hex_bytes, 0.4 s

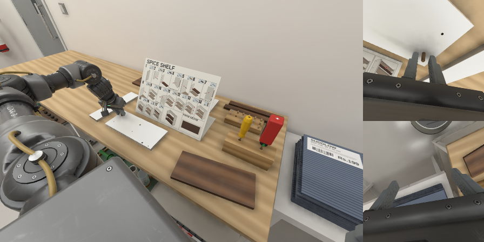R 328 313 15, 0 100 0, -72 0 70, 110. L -328 517 640, 7 94 34, -98 0 21, 22. Base. Head 44 42. Camera 554, 0 67 74, 100 0 0

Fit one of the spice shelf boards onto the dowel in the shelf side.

8008008008008008000008057FC68A800800800CC2800800800800800
